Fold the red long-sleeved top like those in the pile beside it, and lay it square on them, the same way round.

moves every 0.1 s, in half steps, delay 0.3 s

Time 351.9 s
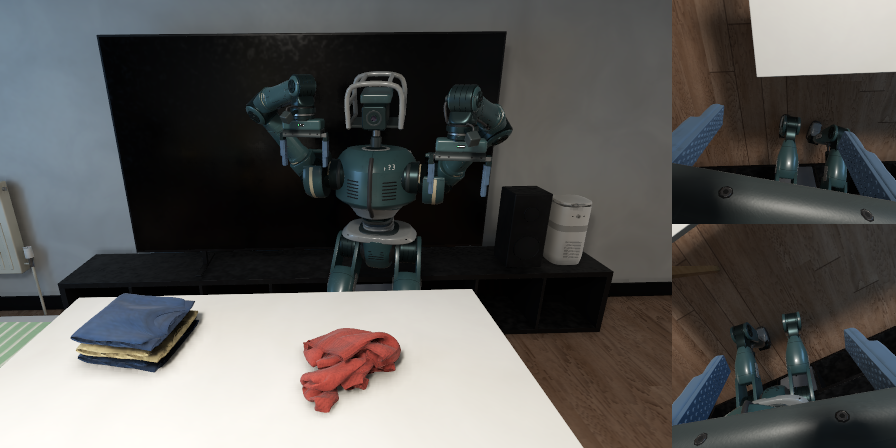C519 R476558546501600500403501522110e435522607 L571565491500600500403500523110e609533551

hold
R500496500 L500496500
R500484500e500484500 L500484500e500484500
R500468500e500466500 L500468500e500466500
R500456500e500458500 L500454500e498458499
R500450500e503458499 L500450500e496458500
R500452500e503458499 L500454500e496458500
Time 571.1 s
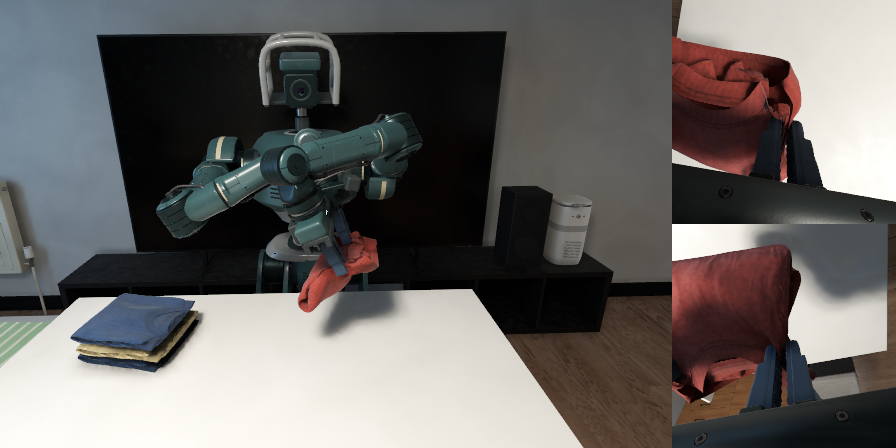C519 R501581453538590479517516597007e412565456 L498581419541590513497516401007e524529466

B500462500
B500462500
B500463499
B500463499
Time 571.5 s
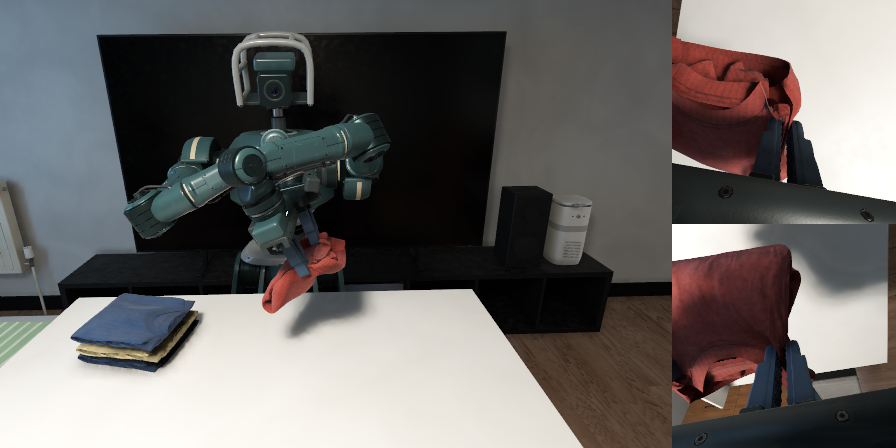C519 R484581452538590479518516597007e395565455 L481580418541590513497516401007e507529465

B500464500
B500466500
B500468500
B500469499
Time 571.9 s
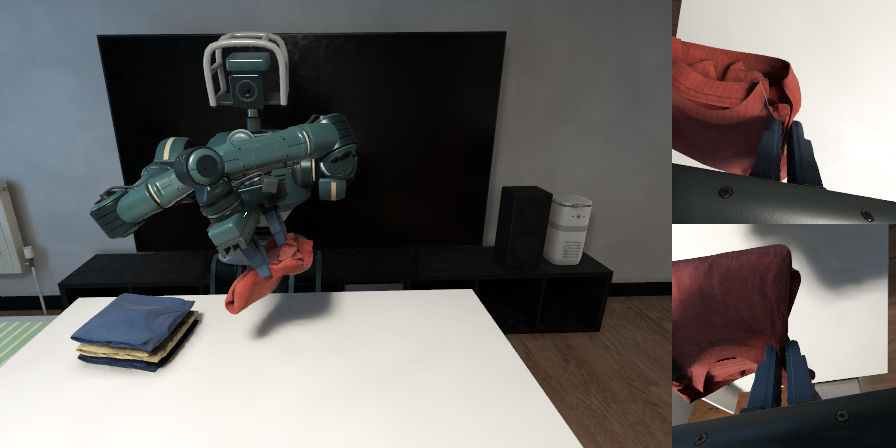C519 R468581452538590479518516597007e378565455 L464580417542590513497516401007e490529465

B500471499
B500474500
B500477500
B500479500
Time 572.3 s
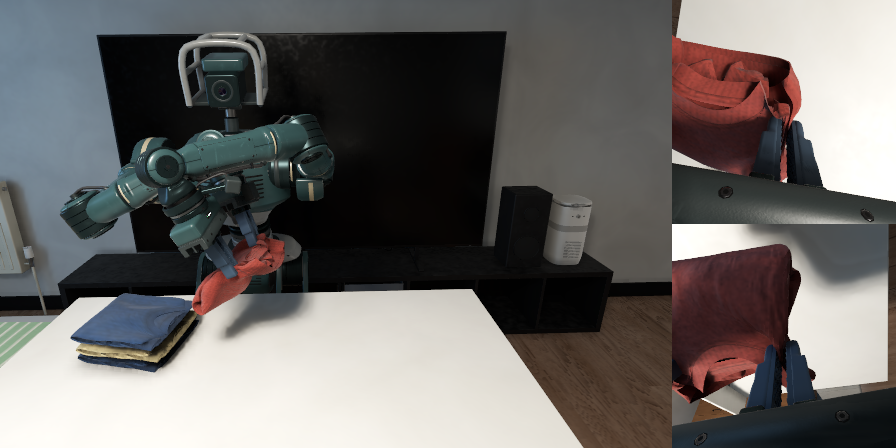C519 R453581451538590479518516597007e364565454 L450581417542590513496516401007e476529464

B500482500
B500485500
B500489500
B500493500
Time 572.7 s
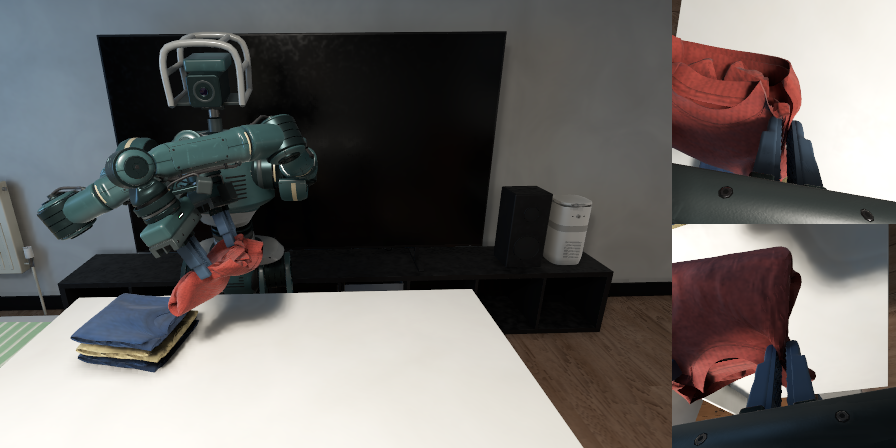C519 R443581451538590479518516597007e355565454 L440580416542590513496516401007e467529464

B500496500
hold
B500499500
B500498500
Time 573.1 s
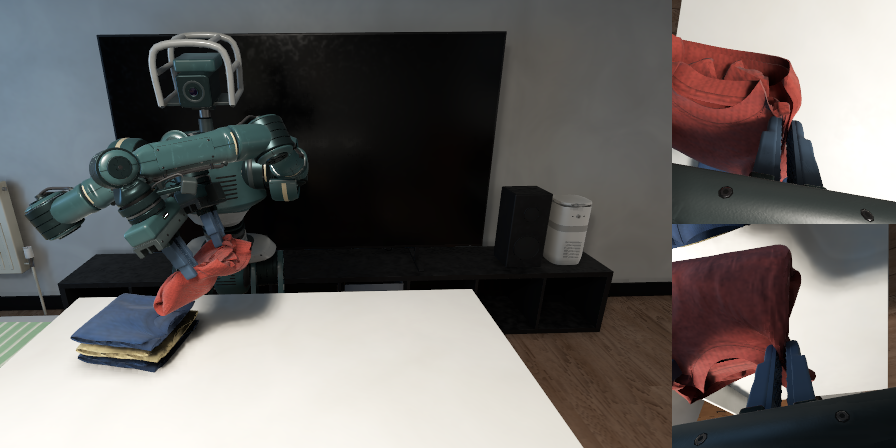C519 R439581450538590479518516597007e351565454 L435580416542590513496516401007e463529464

B500497500
B500497499
B500496499
B500495500
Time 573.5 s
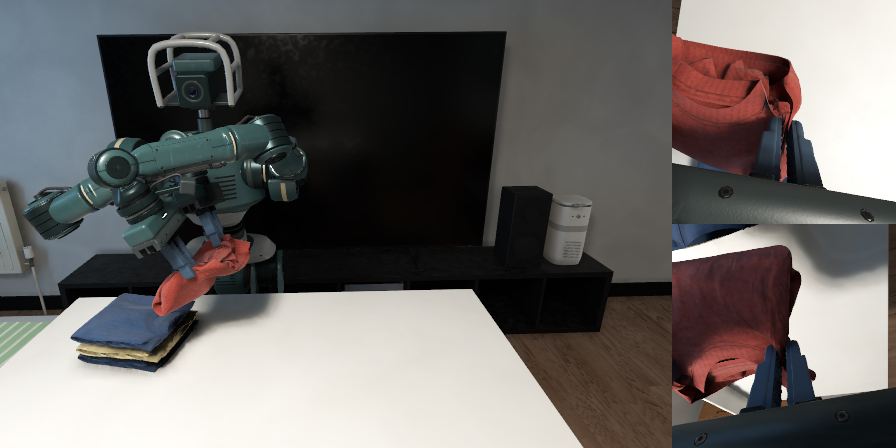C519 R438581450538590479518516597007e351565454 L435581416541590513496516401007e463529464

B500494501
B500493500
B500492500
B500492500
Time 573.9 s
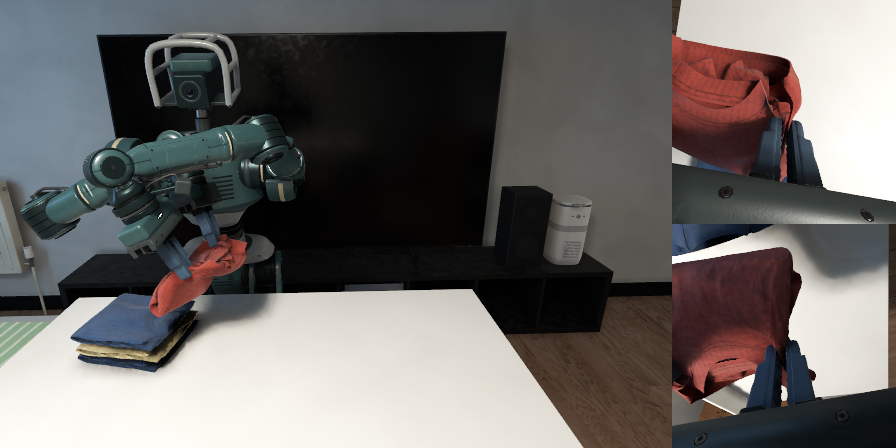C519 R436581450538590479518516597007e348565454 L432580416542590513496516401007e460529464

B500492500
B500491500
B500490500
B500490500
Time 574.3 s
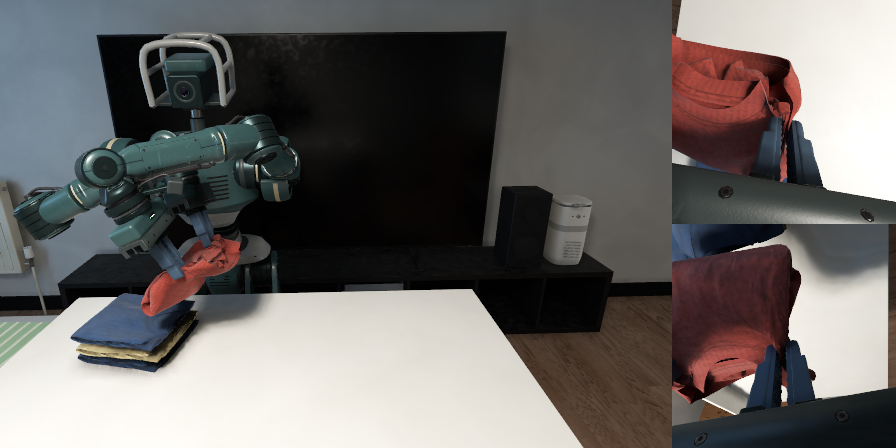C519 R432581450538590479518516597007e345565454 L429580416542590513496516401007e457529463

B500490499
B500490499
B500490500
B500489500
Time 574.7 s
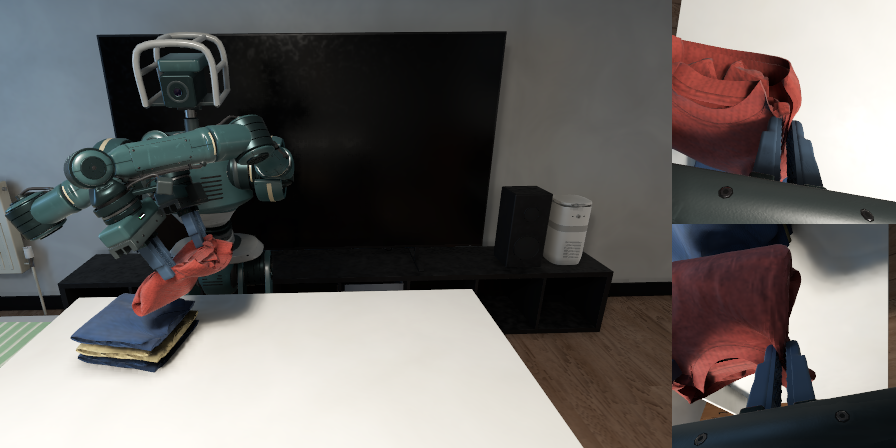C519 R428581450538590479518516597007e340565454 L425580416542590513496516401007e452529463

B500489500
B500490500
B500490500
B500490500
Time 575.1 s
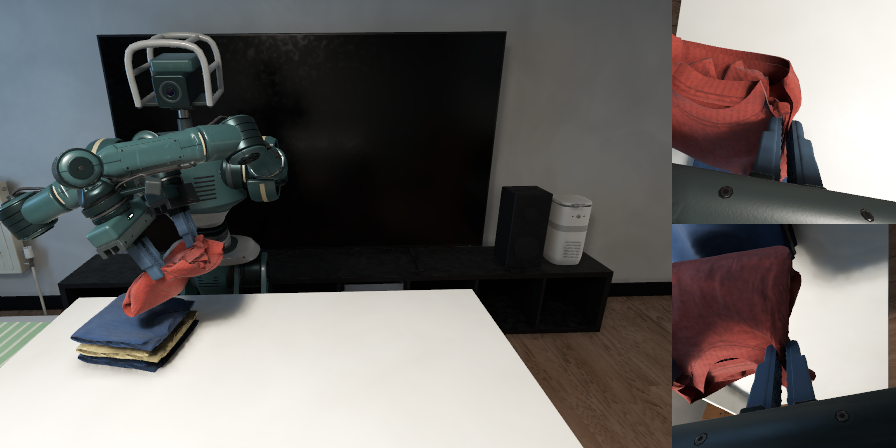C519 R423581450538590478518516597007e335565454 L420581416542590513496516401007e448529463

B500490500
B500491500
B500492500
B500492500
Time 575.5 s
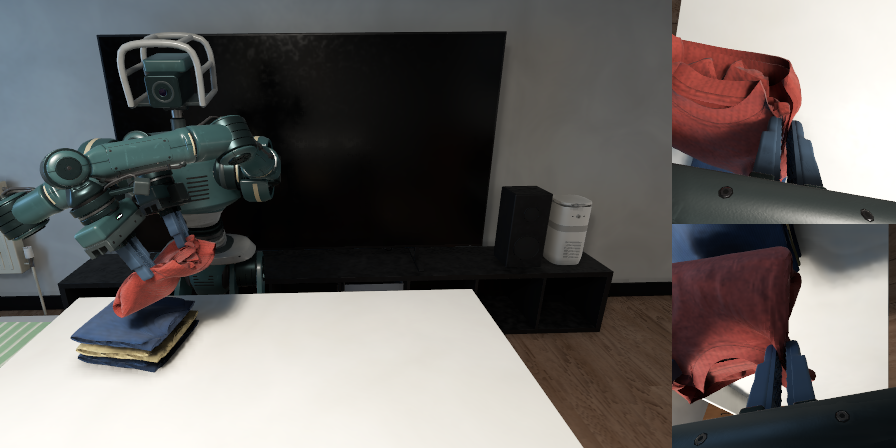C519 R419581450538590478518516597007e331565453 L415580416542590513496516401007e443529463

B500492500
B500493500
B500494500
B500495500
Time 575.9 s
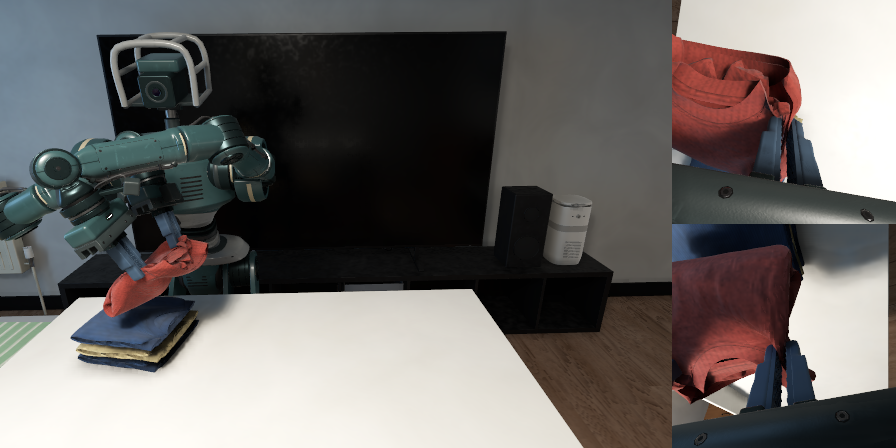C519 R415581450538590478518516597007e327565453 L412581415542590513496516401007e439529463

B500496500
B500497500
B500497500
hold
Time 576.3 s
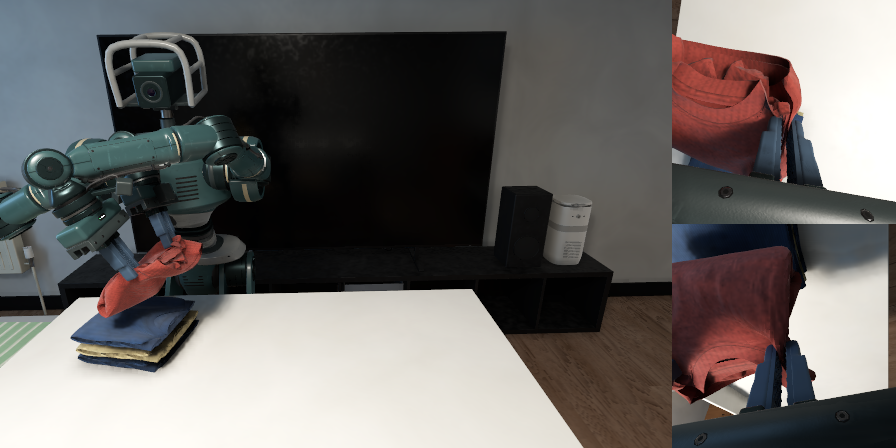C519 R412581450538590478518516597007e325565453 L409580415542590513496516401007e437529463

hold
hold
hold
hold
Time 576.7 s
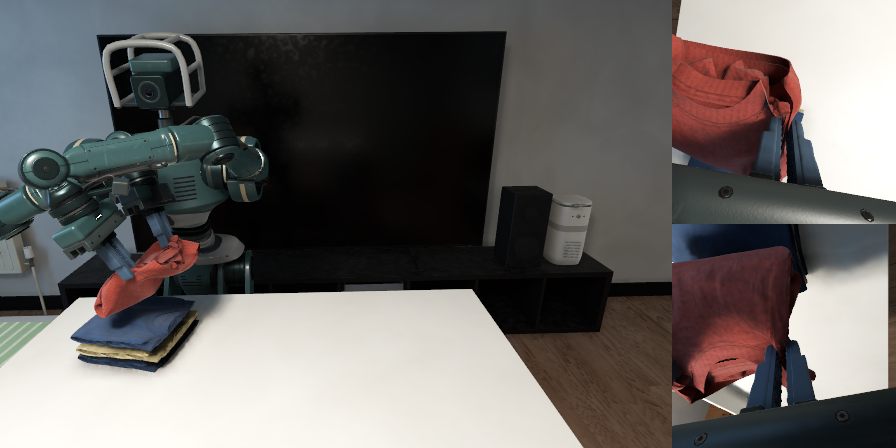C519 R411581450538590478518516597007e324565453 L408580415542590513496516401007e436529463

hold
hold
hold
hold
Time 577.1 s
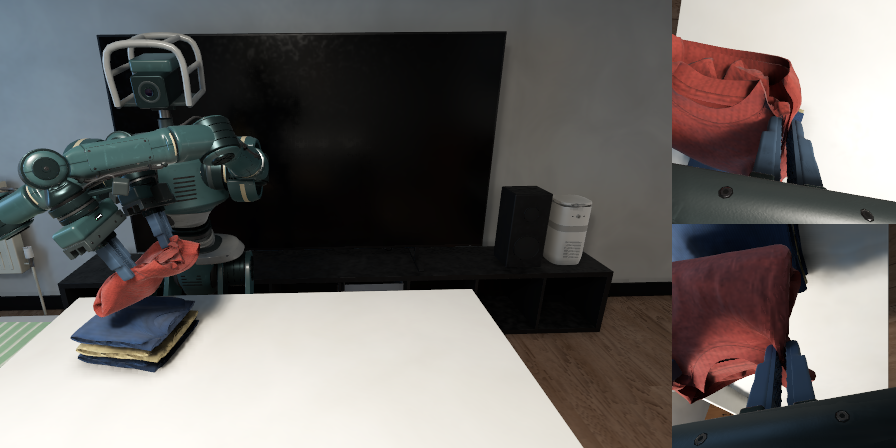C519 R412581450538590478518516597007e324565453 L408580415542590513496516401007e436529463

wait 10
R496502500501500503500 L493502500501500503500
R488502500 L485504498501500505500
R482506499500500504500 L478506499500500509500
R478508499500500507500 L473508499500500512500
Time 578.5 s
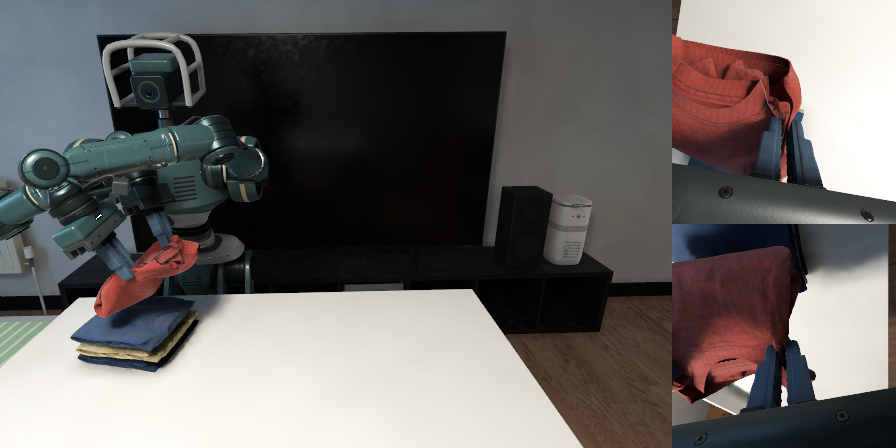C519 R411581450537590479518516597007e324565453 L408581415541590513496516401007e436529463

R477510500501500510500 L475510499500500512500
R477512500501500510500e482486499 L473514499500502512500
R479512500500502507500e482480499 L475514499500502512500
R481514501500502507500e484484500 L478514499502500513500
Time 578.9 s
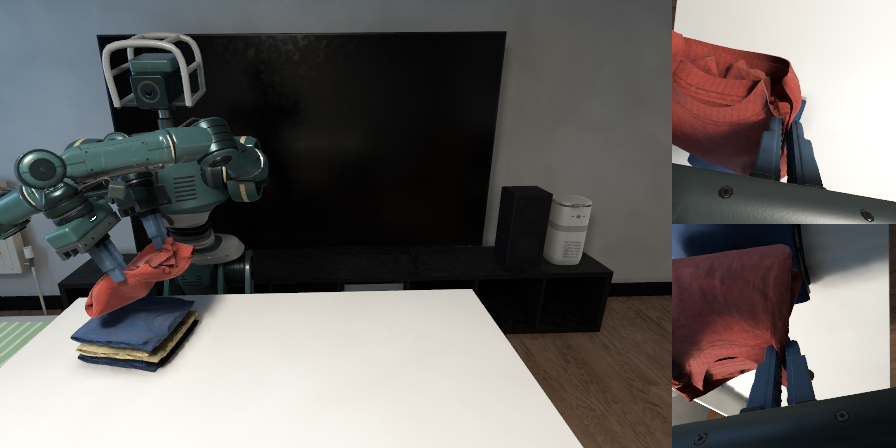C519 R407582449533592479517516597007e322565453 L403582415535593514495517402007e435530462

R483516502501500510500 L479516500501500514500
R483516502501500510500 L481518501501500514500
R483520502501500510500 L483522502501500514500
R483522502501500510500e493490500 L486522501501500514500
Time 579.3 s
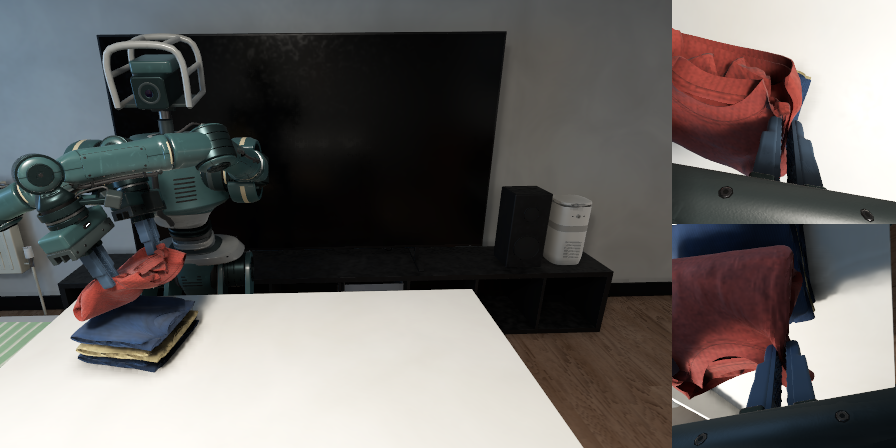C519 R403585450527594479517517597007e318562453 L397585415526595515493517402007e435532461

R487518502500500507500e493484500 L488518500502500513500
R492512502501500505500e491488500 L493512500501500510500
R495508501e496492500 L497508501
hold
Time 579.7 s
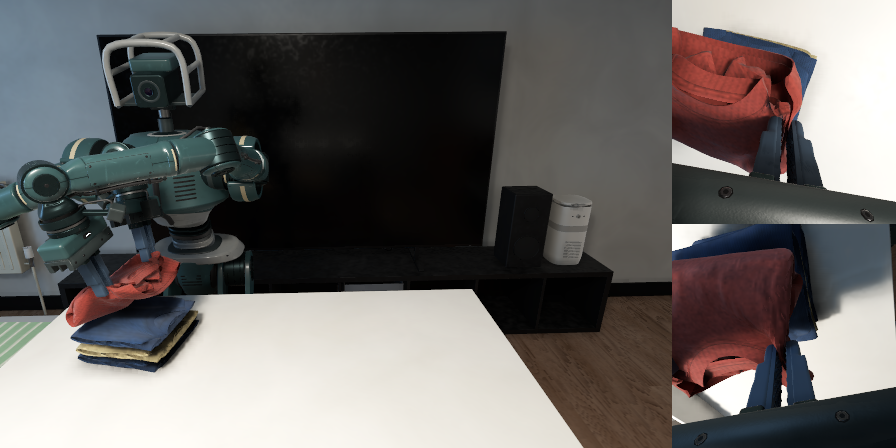C519 R399590450520596480516517597007e317560453 L394590416516598516491517402007e438535460

hold
hold
hold
hold
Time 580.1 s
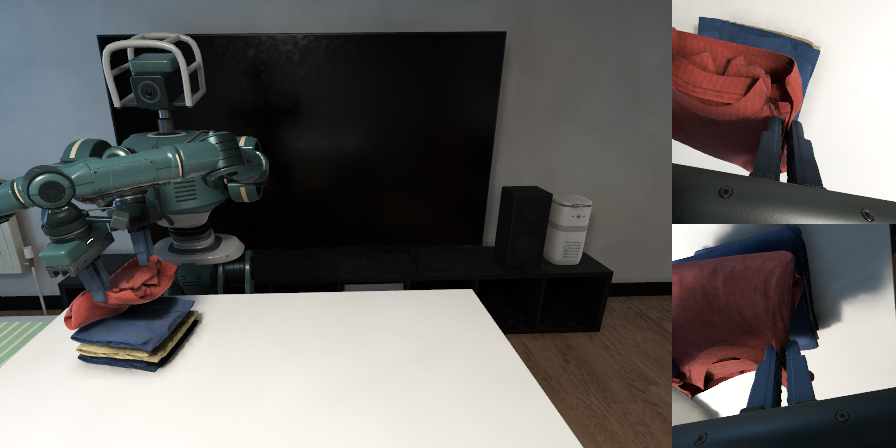C519 R398591450518596480516517597007e316559453 L393591416513598516490517402007e439536460

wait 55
R502504501 L498504499
R502508501 L500508500499500502500
R503514499499500502500 L501514498
R503518499 L503516499501500503500
R504518500 L503518499
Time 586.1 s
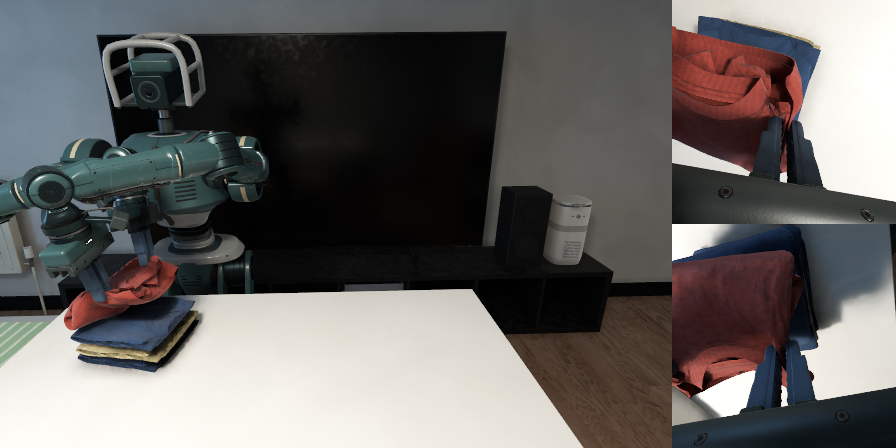C519 R399592450518596481516517597007e316560453 L393592416512598516490517402007e439536460

R504518500501500503500 L503518499
R504518500 L503518499499500502500
R506518501 L505518499
R506518501 L505516499501500503500
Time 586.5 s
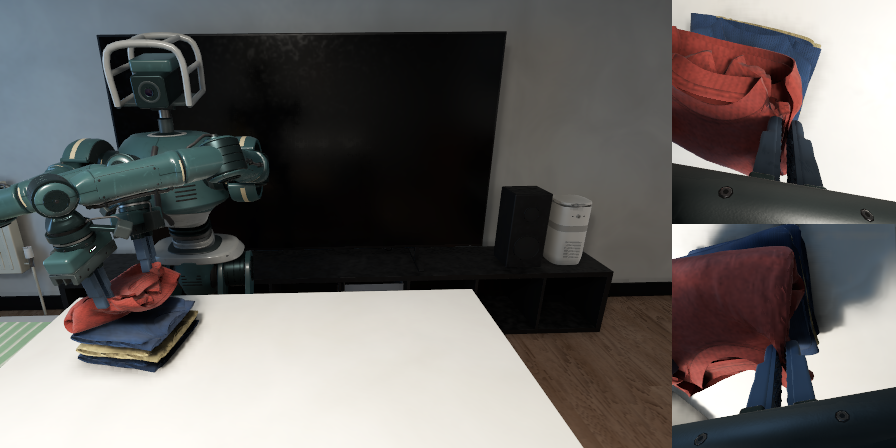C519 R399596450517597480515517597007e317561453 L394596416511598516490517402007e440538459

R507518500 L505516499
R507516500499500502500 L507518500500500504500
R507516500 L507518500
R507518500502500501500 L507516500501500503500
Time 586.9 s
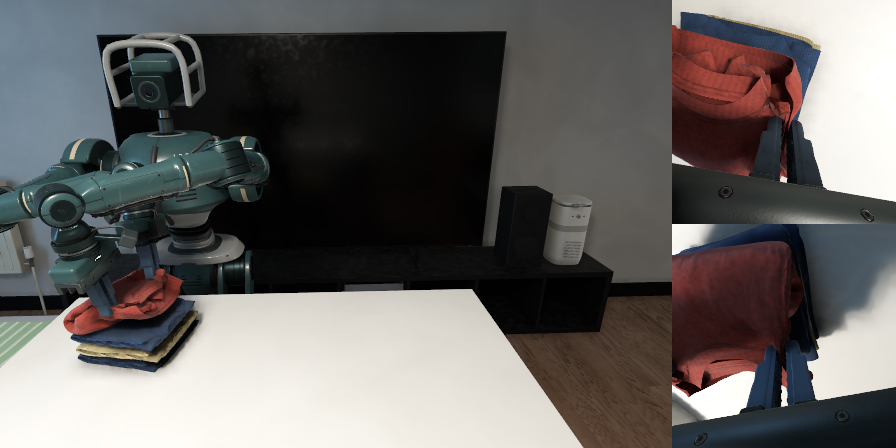C519 R401600450516597480515517597007e318563453 L395600415509598516489517402007e442540459

R507518500502500501500 L505518499
R507518500501500503500 L505518499501500503500
R504518500 L507518500500500504500
R504518500 L505518499500500504500
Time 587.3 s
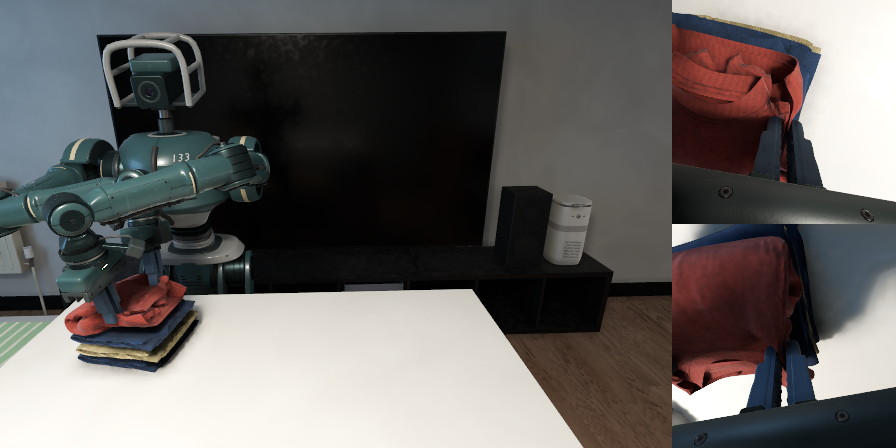C519 R402604450515597481515517597007e320565453 L396604415507598517489518402007e445542459

R504518500501500503500 L504518498500500504500
R504518500 L504518500
R504520500501500503500 L504518500501500503500
R504520500 L505518499501500503500
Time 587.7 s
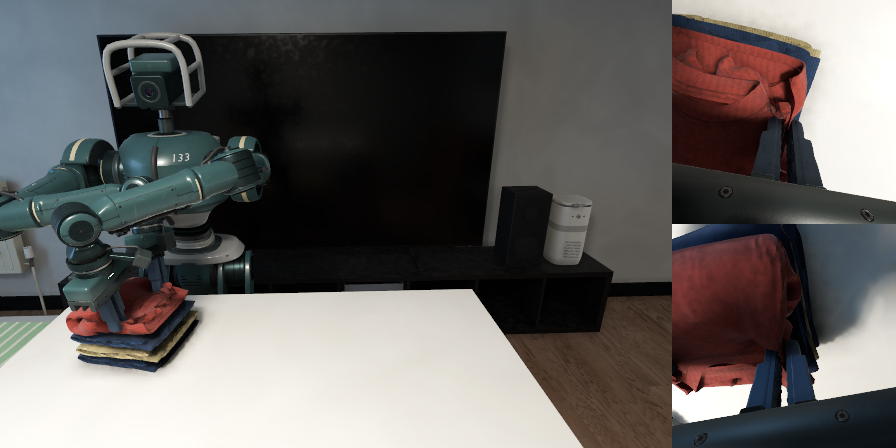C519 R403608449513597481515517597007e322566453 L398608415504598517488517402007e447544458

R503520499 L505520499
R503520499 L505518499500500500500
R503520499503498502500 L505518499
hold
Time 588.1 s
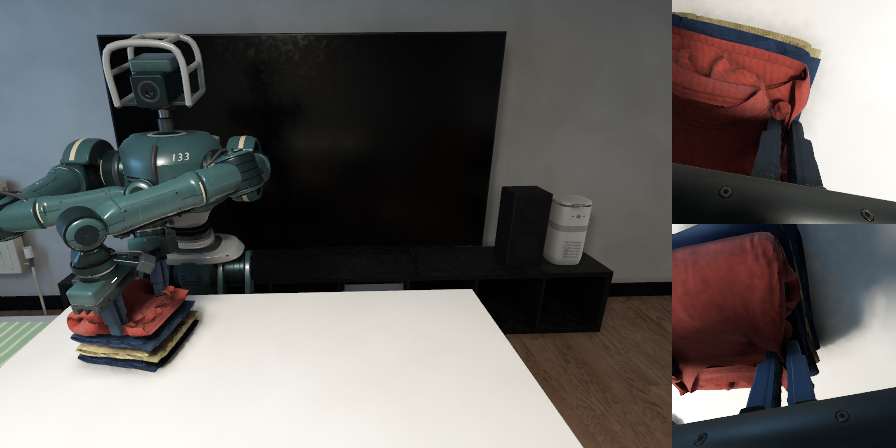C519 R404609449512597479515519597007e323566453 L398609415502599517488517402007e449545458

hold
hold
hold
hold
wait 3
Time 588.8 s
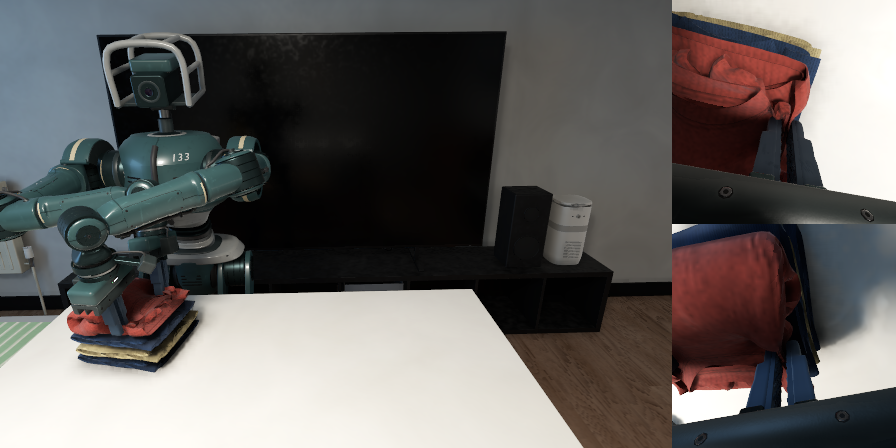C519 R404609449511597479514519597007e323566453 L398609415501599517488517402007e449545458

hold
R503512499 L505512499
R503506499 L505504499
R503496499504500500500 L505496499501500498500
R504488500 L505488499
R504486500503500499500 L504486498501500498500
R504490500503500499500 L503488499
R505494499 L503492499
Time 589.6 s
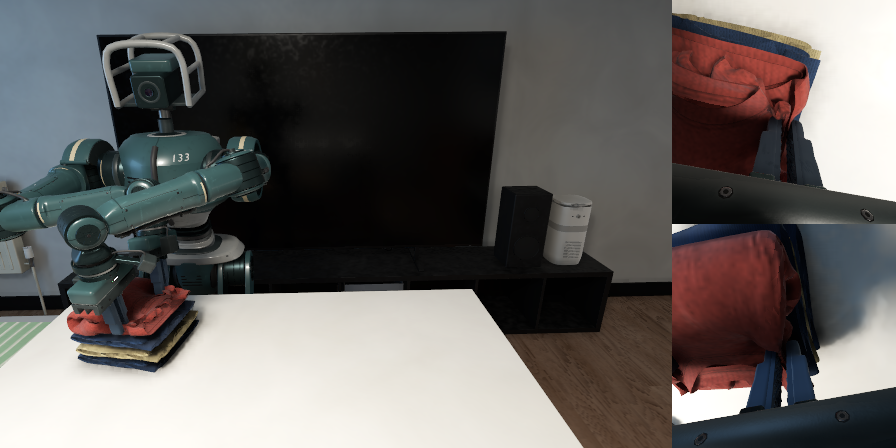C519 R404608449511598481514517597007e324565453 L398608415502598517488518402007e449544459

R507498500 L505498499
R507502500
R504504500 L503504499
R502508501 L502508501
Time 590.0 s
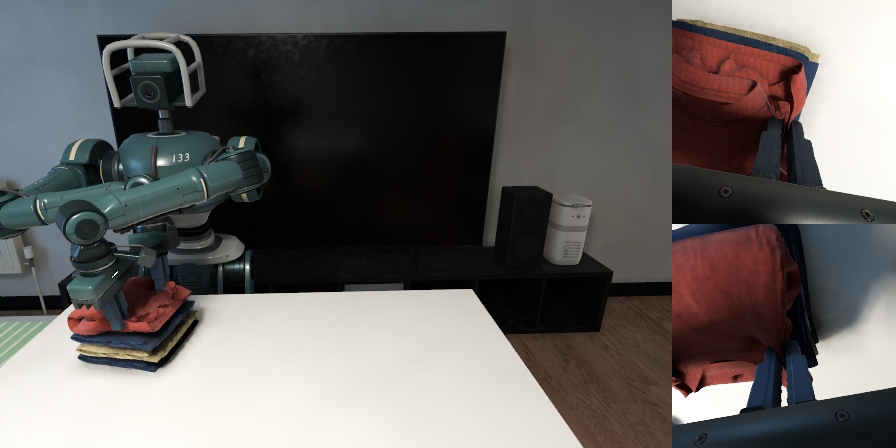C519 R405606449511598482515516598007e325565453 L399606415502598518488518402007e449544459

R502510501 L500510500
R500512500 L500510500
R500510500 L500510500
R500506500
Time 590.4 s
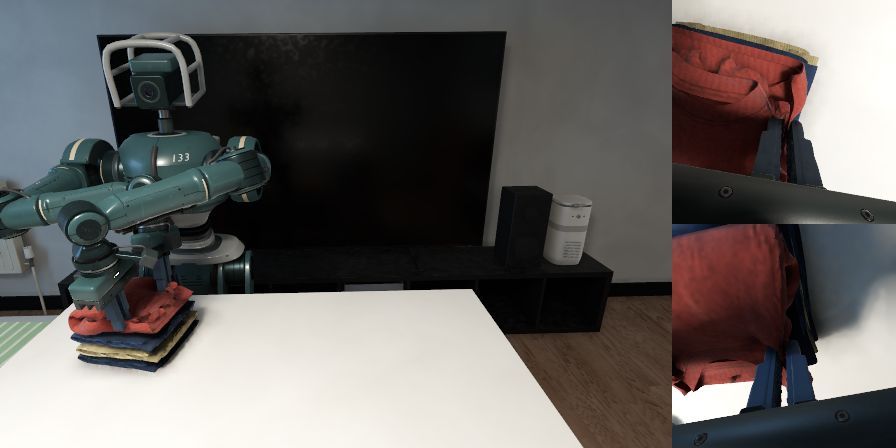C519 R406607449511598482515516598007e326565453 L400607415503598518488518402007e450544459

L501504498
hold
hold
hold
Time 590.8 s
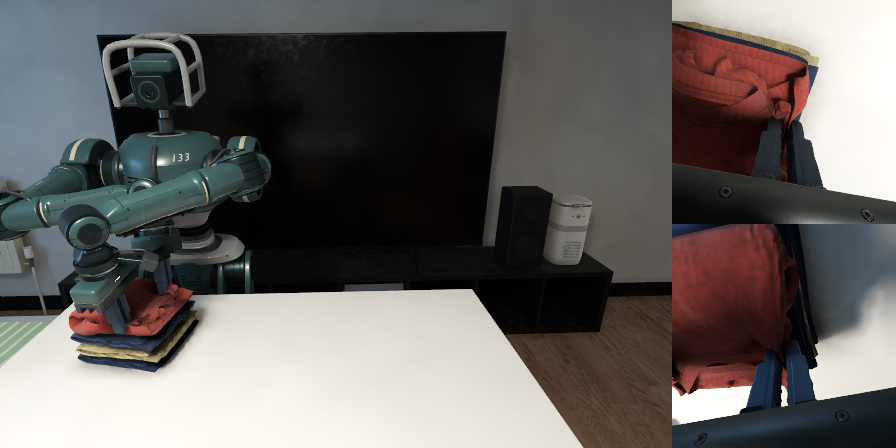C519 R406608449511598482515516598007e326566453 L400608415503598518488518402007e450545459

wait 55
R500504500502500501509 L500502500498500499509
R502502501500500500500
R501502503498498499516 L500500496500498500513
R500500507 L499498490
R500500512500500500511 L498500487499500502511
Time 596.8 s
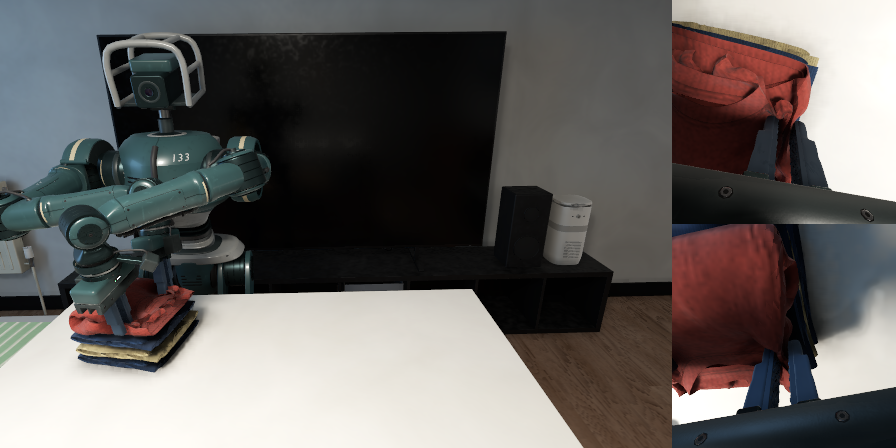C519 R406608449511598482514516598016e326566453 L400608415503598517488517402016e450545459

R501500514 L498500487
R502500513 L498500487500500500500e483498497
L498500492e481482501
R501500503 Le483464506
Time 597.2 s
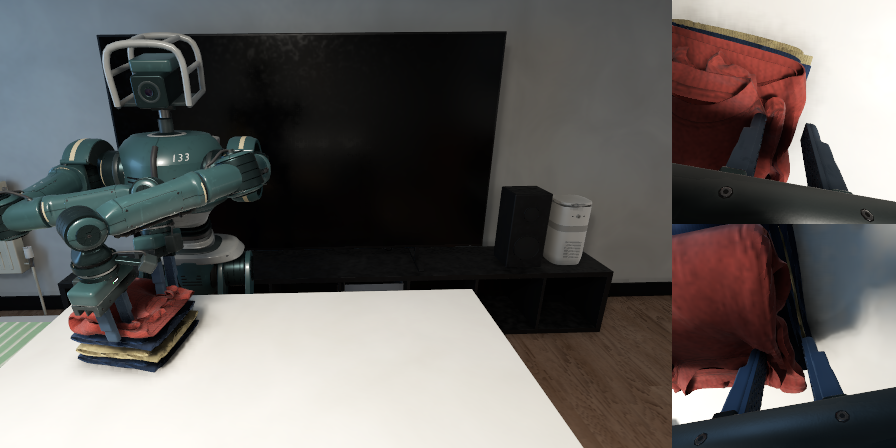C519 R407608452512598481514517598036e326566453 L400608412502599517488517402036e448545458

Le480460507
Le477462508
L501500498e476464509
Le474468508
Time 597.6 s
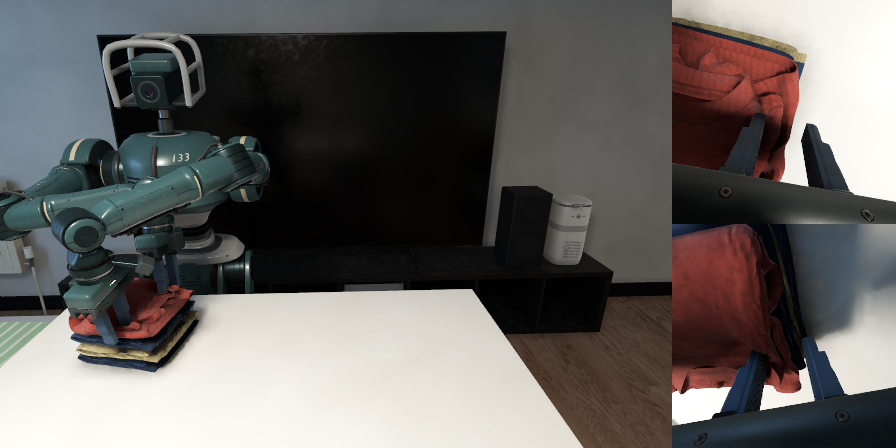C519 R407608453512598481514517598036e326566453 L399608411502598517488518402036e444539459

Le472472509
Le469474510
Le466474511
R499500502500500500504 L501500498500500500504e467480509
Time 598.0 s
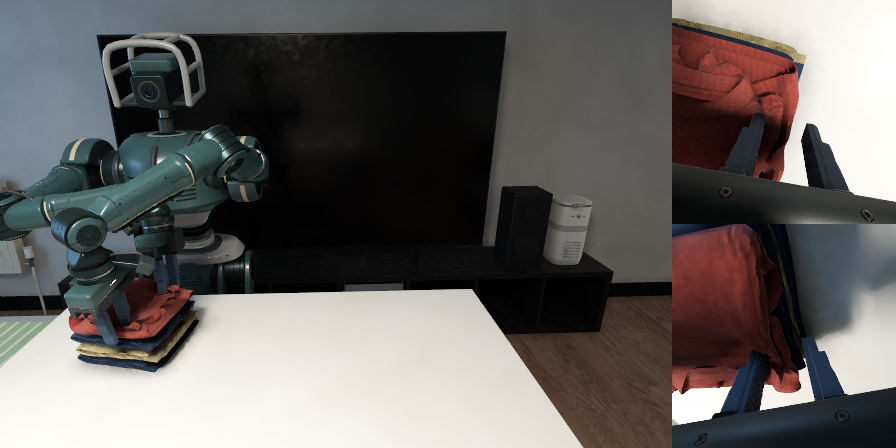C519 R407608453512598481514517598036e326566453 L399608411502598517488517402036e438532461

R500500504 L501500494
R501500510 L499498490
R503498515 L498498487
R502496517 L498496483
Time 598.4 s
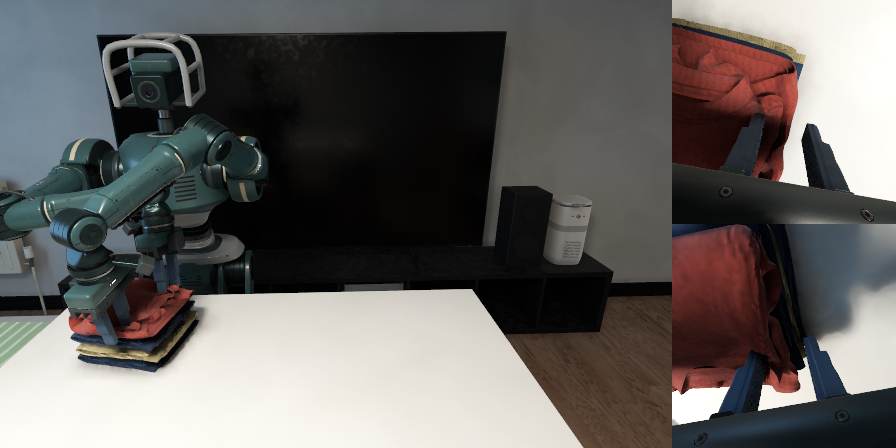C519 R407608453512598481514517598040e326566453 L399608411502598517488517402040e432528463

R501494519 L498494480
R502492520 L498494480
R503488518 L498490480
R502484517 L498484483
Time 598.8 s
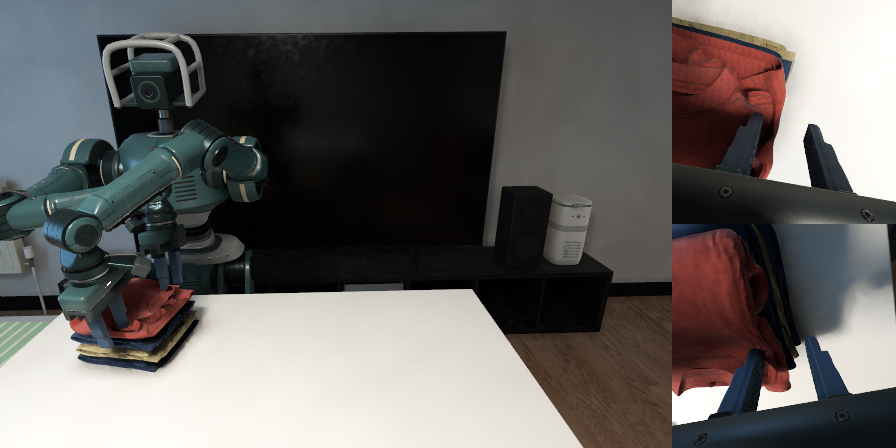C519 R407607457512598481514517598040e327565453 L399607407502598518488518402040e430532462

R501476514 L497476485
R502466513 L498466487
R502458513e505464499 L499458490
R501454510e503450499 L499454490e493502500
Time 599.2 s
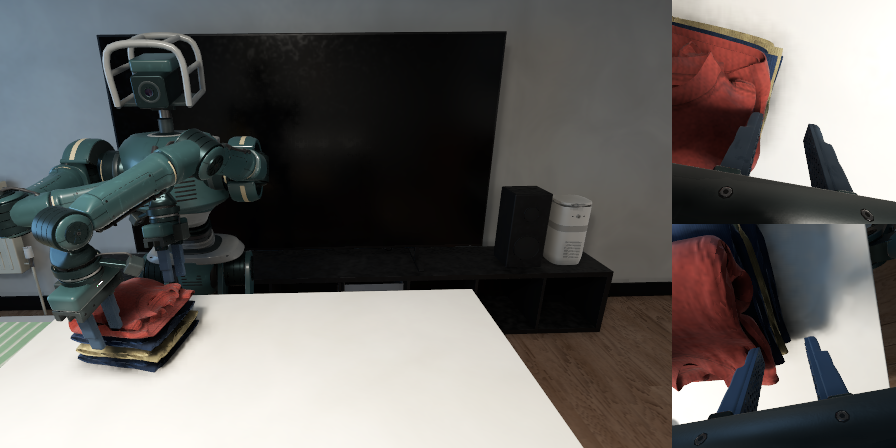C519 R408603460512598481514517598040e329563453 L398603403502598518488518402040e427536461

R501454505e502458501 L500454493e486498504
R502462504e503474502 L500464496e485500505
R501480503 L499478497
hold
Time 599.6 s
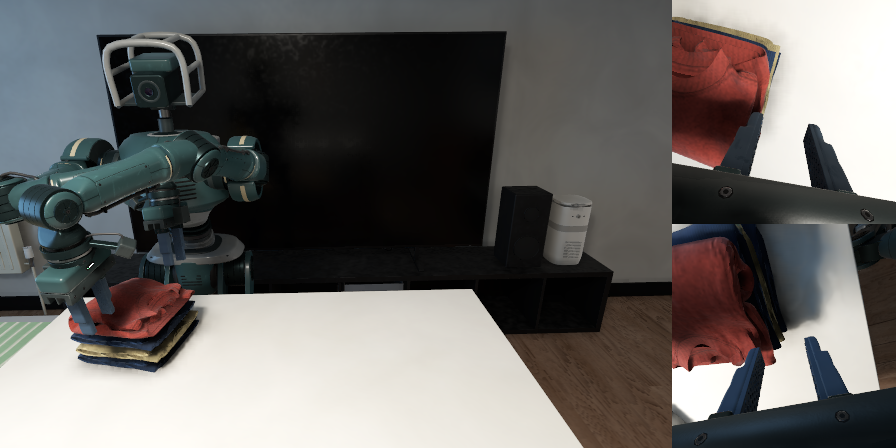C519 R408593463512598481514517598040e330555453 L398593401502598518488518402040e425536461

hold
hold
hold
hold
L511492501496504500505
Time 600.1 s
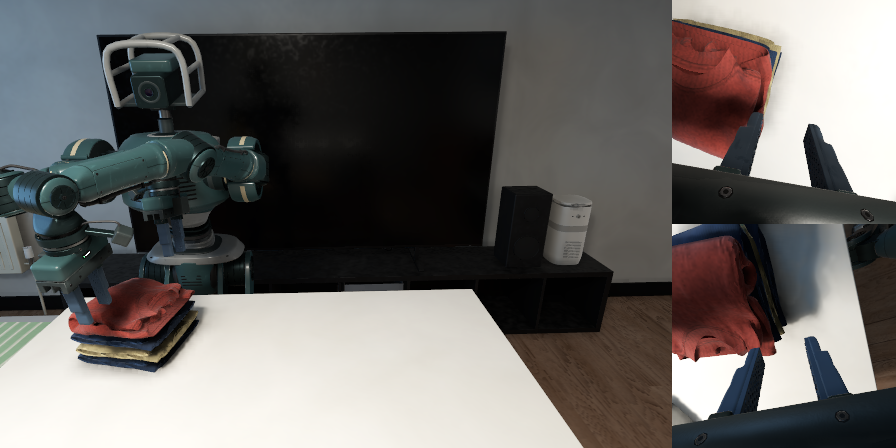C519 R408591463511598482514517598040e331553453 L398591401502598518488518402040e423537461

L522482506490508501514e552442514
L534470513485514503500e579426522
R500500500 L544466516481518505507e593428530
L550474522482522503500e598448531
L552486525487524502503e595472527
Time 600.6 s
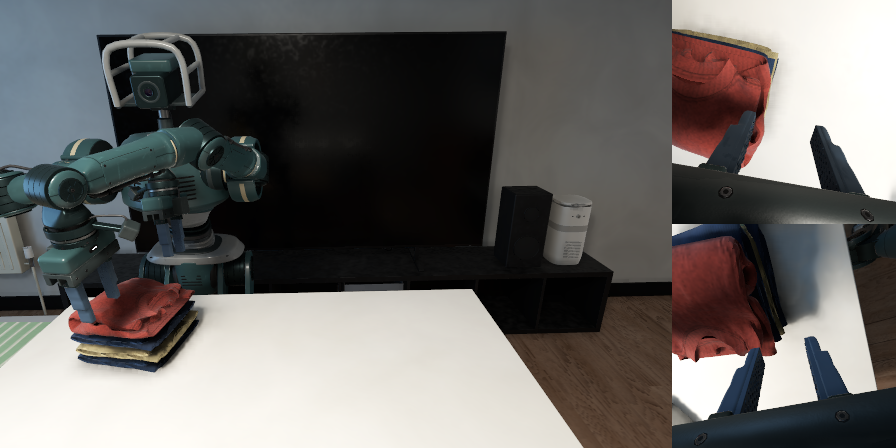C519 R408591463512598482514517598040e331553453 L403587402502599510482511402054e433526464

L555492529495524501500e591492522
L558496531499526502500e586506519
L560498532500526500500e576504525
L563498534501526498505
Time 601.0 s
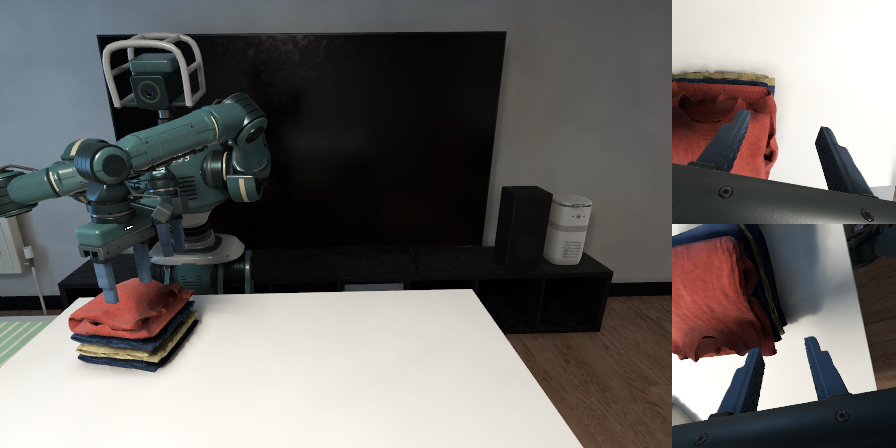C519 R408591463512598482514517598040e330553453 L414583407500600500465500406064e455518470

L565498535501526498500
L568498539502526501500
L569498540502526501500
L570500542501528498505e571520541
